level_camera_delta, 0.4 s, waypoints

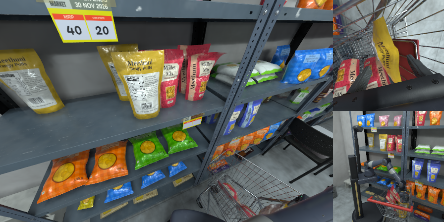R 746 827 141, -1 100 -1, 59 0 -81, 86. Base. Head 13 38. Camera 1616, 0 61 79, 100 0 0

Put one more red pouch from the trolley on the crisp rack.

R502560504500500499500 B500500500 E499500
